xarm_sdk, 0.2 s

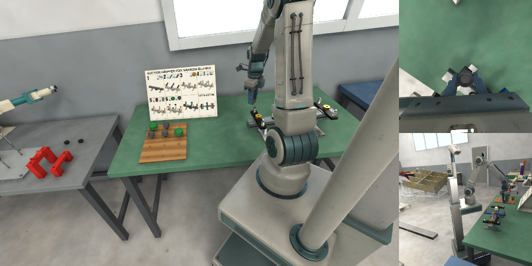R 350 -314 969, 0 0 -100, 4 -100 0, 34. Base. Camera -33 451 1451, 56 -54 -63, -74 -66 -9
arm.set_servo_cartesian([349.7, -313.5, 969.0, 179.8, -0.2, 2.3])
arm.set_gripper_position(265)
base.move(0.0, 0.0, 0.0)

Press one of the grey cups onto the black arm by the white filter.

arm.set_servo_cartesian([343.4, -313.9, 969.0, 179.8, -0.2, 2.2])
arm.set_gripper_position(189)
base.move(0.0, -0.2, 0.0)
